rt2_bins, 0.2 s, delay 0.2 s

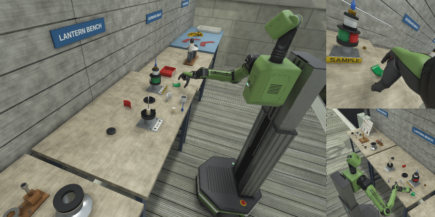R 488 -422 69, 40 -9 -91, 58 -74 33, 53, tips 15 0 124, 15 93 125, 6 44 74, -10 41 66. Base. Camera 543 930 778, 5 -80 -59, -99 -10 5

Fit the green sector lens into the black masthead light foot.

0 130 124 126 110 143 142 113 128 128 128 128 128 128 128 128 128 128 128 128 128 128 128
